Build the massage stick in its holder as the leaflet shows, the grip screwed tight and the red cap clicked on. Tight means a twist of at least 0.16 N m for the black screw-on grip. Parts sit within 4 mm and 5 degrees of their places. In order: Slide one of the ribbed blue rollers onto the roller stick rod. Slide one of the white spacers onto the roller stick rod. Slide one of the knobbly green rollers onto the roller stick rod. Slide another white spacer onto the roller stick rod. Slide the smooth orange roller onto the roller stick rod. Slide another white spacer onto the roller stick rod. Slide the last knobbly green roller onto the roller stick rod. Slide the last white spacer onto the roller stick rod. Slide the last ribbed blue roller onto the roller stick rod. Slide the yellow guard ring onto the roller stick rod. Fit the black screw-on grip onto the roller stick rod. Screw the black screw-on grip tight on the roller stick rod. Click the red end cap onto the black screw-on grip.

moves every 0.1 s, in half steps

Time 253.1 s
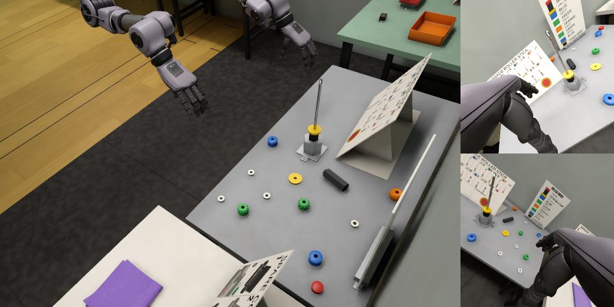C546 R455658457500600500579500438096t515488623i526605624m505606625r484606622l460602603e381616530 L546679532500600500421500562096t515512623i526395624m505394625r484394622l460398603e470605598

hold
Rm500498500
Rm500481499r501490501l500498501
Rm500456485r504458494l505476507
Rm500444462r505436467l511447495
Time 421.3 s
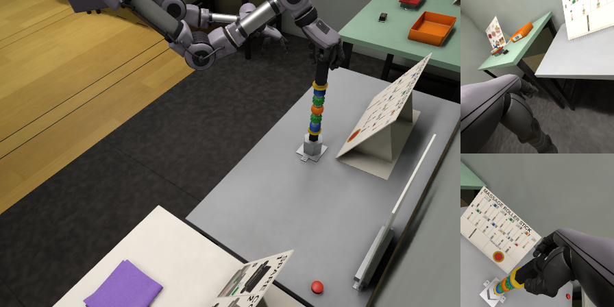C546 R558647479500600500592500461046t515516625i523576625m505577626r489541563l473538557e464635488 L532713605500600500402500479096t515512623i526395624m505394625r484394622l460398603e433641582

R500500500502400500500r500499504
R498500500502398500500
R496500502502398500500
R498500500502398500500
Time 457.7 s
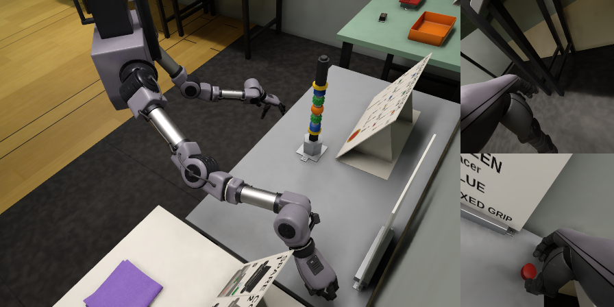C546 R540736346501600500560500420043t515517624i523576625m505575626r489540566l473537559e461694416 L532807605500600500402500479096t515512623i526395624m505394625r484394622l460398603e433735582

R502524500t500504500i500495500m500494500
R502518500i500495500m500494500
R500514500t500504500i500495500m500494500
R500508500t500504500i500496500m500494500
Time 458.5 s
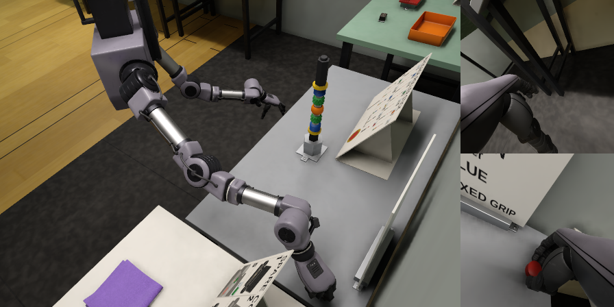C546 R541741346501600500560499420030t515521624i522565625m505566625r489540566l473537559e462695418 L532807605500600500402500479096t515512623i526395624m505394625r484394622l460398603e433735582

Rt500504500i500499500m500498500
Rt501510499i500498499m500495499r500500498l500500499
Rm500496499r500500497l500500497
Ri500497499
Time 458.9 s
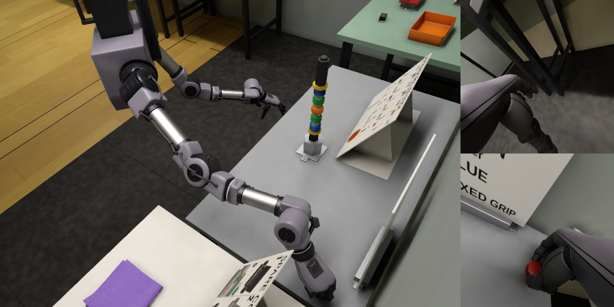C546 R541741346501600500560500420027t515523625i522565625m505565625r489540564l473537557e462695418 L532807605500600500402500479096t515512623i526395624m505394625r484394622l460398603e433735582

Rt500510498i500496499m500495498r500500497
R498500498t500511498i500495499m500494498r500500497l500500498
Rl500500498
Rr500500497l500500498
Rl500501498
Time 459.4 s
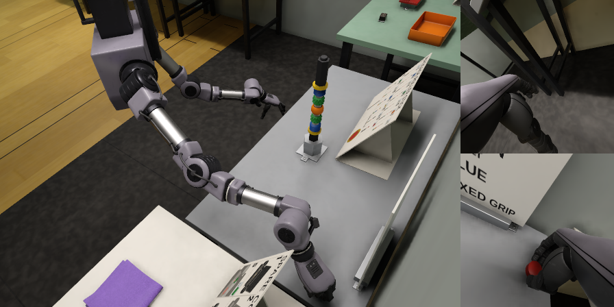C546 R540741346501600500560500420027t515523625i522564625m505565625r489540560l473537554e462695418 L532807605500600500402500479096t515512623i526395624m505394625r484394622l460398603e433735582

hold
Rt501511498r500501498l500501498 L500498500
R500494500 L500494500
R500486500e502484500 L500486500e500486500
R500476500r500501498l500501499e502474502 L500478500e502472502
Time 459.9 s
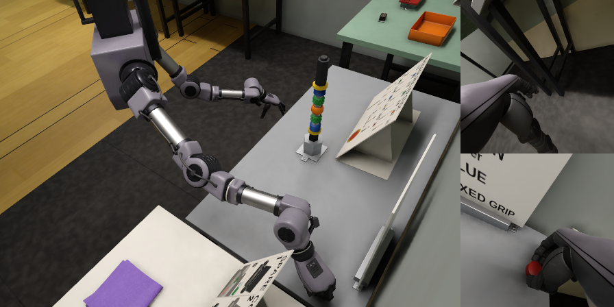C546 R540739346501600500560500420027t515523625i522564625m505565625r488541557l473539552e462694418 L531805605500600500402500479096t515512623i526395624m505394625r484394622l460398603e433734582

R502470500e502466502 L502470500e502466502
R502466502e502464500 L500464500e500464500
R500458502e500460500 L500458500e500460500
R498450500e498456498 L500452500e498458500
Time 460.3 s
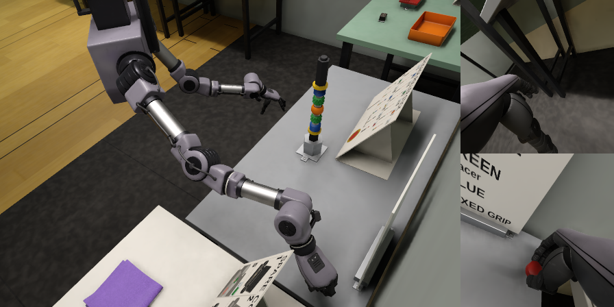C546 R540731346501600500560500420027t515523625i522564625m505565625r488542556l472539552e462686418 L532797605500600500402500479096t515512623i526395624m505394625r484394622l460398603e433726582

R498448498e498454498 L500448500e498460498
R500452500e500456498 L500452500e498460498
R500458502e502458500 L500458500e500458500
R500458500e502458500 L500458500e500458500
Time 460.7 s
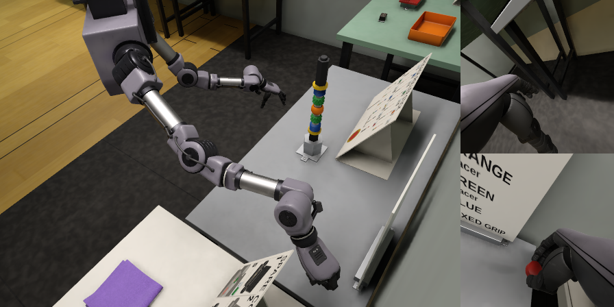C546 R540721346501600500560500420027t515523625i522564625m505565625r488542556l472539552e462676417 L532787605500600500402500479096t515512623i526395624m505394625r484394622l460398603e433717582

R500460500e502458500 L500458500e500458500
R500460500e500458500 L500460500e500460500
R500458500e500458500 L500458500e500458500
R500460500e500458500 L500460500e500458500
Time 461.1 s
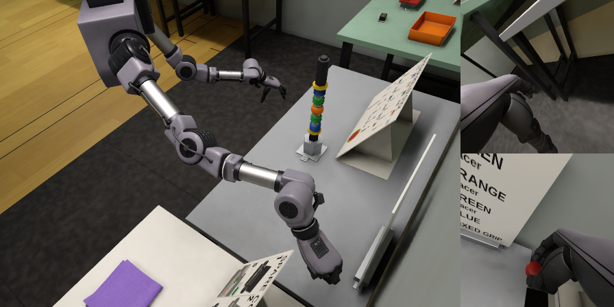C546 R540711346501600500560500420027t515523625i522564625m505565625r488542556l472539552e462667417 L532778605500600500402500479096t515512623i526395624m505394625r484394622l460398603e433708582

R500458500e500458500 L500460500e500458500
R500458500e500458500 L500458500e500458500
R500458500e500458500 L500456500e500460500
R500458500e500458500 L500458500e500460500
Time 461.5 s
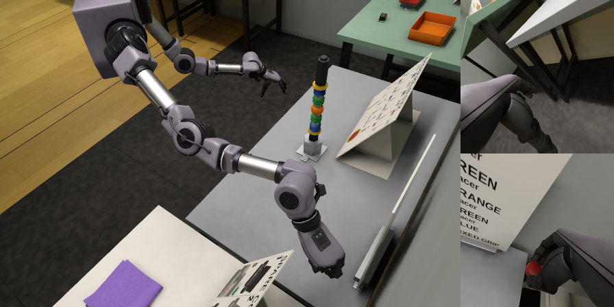C546 R540702346501600500560500420027t515523625i522564625m505565625r488542556l472539552e462658417 L532768605500600500402500479096t515512623i526395624m505394625r484394622l460398603e433699582

R500460500e500458500 L500460500e500458500
R500462500e500458500 L500462500e500458500
R500458500t502511498r500501500l500501499e500458500 L500458500e500458500
R500458500e500458500 L500458500e500458500
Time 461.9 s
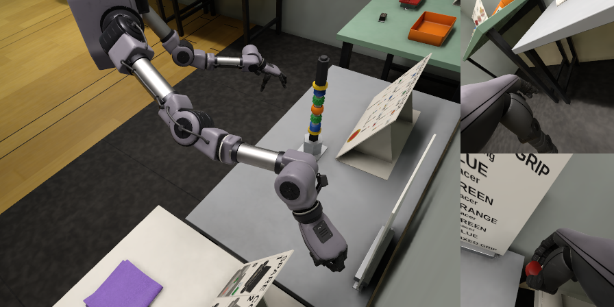C546 R540693346501600500560500420027t515523625i522564625m505565625r488542556l472540551e462649417 L532759605500600500402500479096t515512623i526395624m505394625r484394622l460398603e433690582

R500458500e500458500 L500458500e500460500
R500458500e500458500 L500458500e500458500
R500458500e500458500 L500460500e500458500
R500462500e500458500 L500462500e500458500
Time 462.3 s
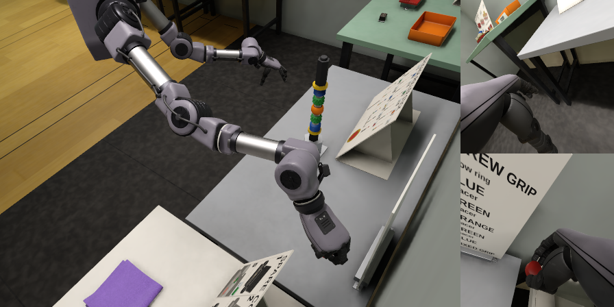C546 R540684346501600500560499420027t516523625i522564625m505565625r488543556l472540551e462640417 L532751605500600500402500479096t515512623i526395624m505394625r484394622l460398603e433681582

R500460500e500458500 L500460500e500458500
R500460500e500460500 L500460500e500460500
R500460500e500460500 L500460500e500460500
R500458500e500458500 L500458500e500460500
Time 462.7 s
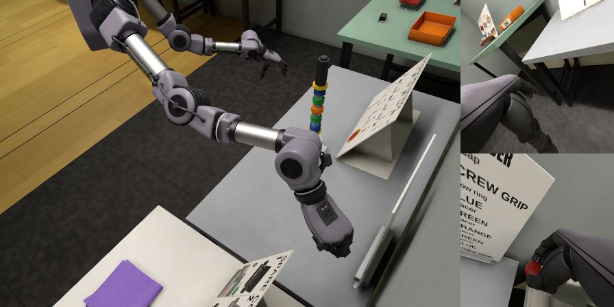C546 R540676346501600500560499420027t516523625i522564625m505565625r488543556l472540551e462631417 L532742605500600500402500479096t515512623i526395624m505394625r484394622l460398603e433672582

R500458500e500458500 L500458500e500458500
R500458500e500458500 L500460500e500458500
R500458500e500458500 L500458500e500458500
R500458500e500458500 L500458500e500460500
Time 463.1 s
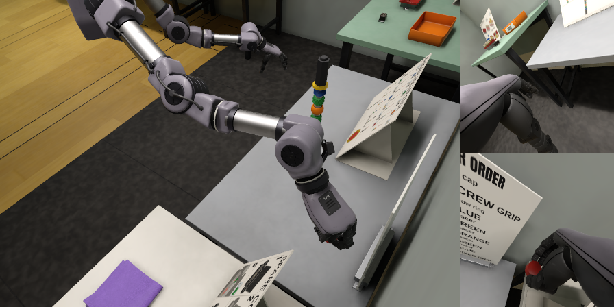C546 R540667346501600500560499420027t516523625i522564625m505565625r488543556l472540551e462622417 L532733605500600500402500479096t515512623i526395624m505394625r484394622l460398603e433663582

R500460500e500460500 L500460500e500460500
R500464500e500460502 L500464500e502458500
R500472500e502462504 L500472500e504458502
R500480502e502470502 L500478500e502468502
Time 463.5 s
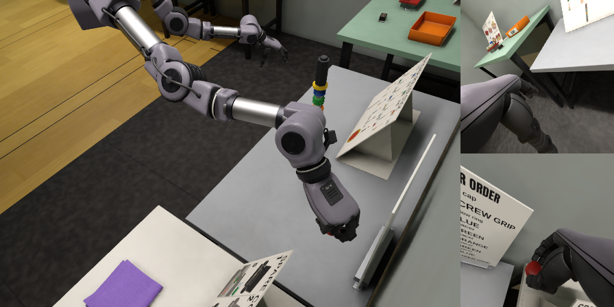C546 R540659346501600500560500420027t516523625i522564625m505565625r488543556l472540551e462613418 L532725605500600500402500479096t515512623i526395624m505394625r484394622l460398603e433654582

R500486500e502482500 L500486500e500482500
L500494500
Rt500511498
hold
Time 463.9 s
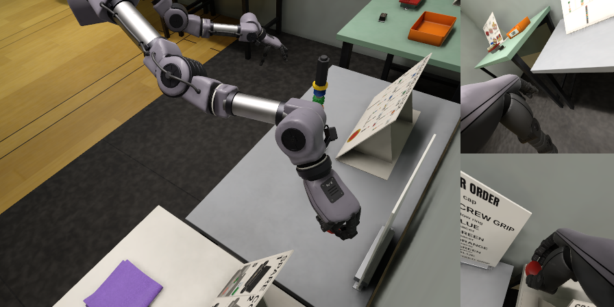C546 R540657346501600500560500420027t516523625i522564625m505565625r488543556l472540551e462611418 L532723605500600500402500479096t515512623i526395624m505394625r484394622l460398603e433651582

hold
R503492524500498500500
R507486552500494500500
R510484583500492500500t501512497
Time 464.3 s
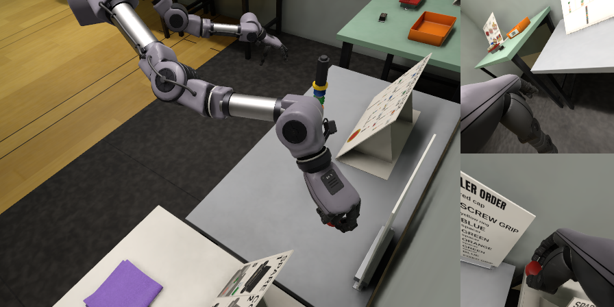C546 R541656351501600499561499421026t515523625i522564625m505565625r488543556l472540551e457614416 L532723605500600500402500479096t515512623i526395624m505394625r484394622l460398603e433651582

R515480607502490500500t501513496i500495498m500493497
R516476623502488502500t501515496i500494498m500492497
R517476629502488500500i500493498
R519474633502486500500
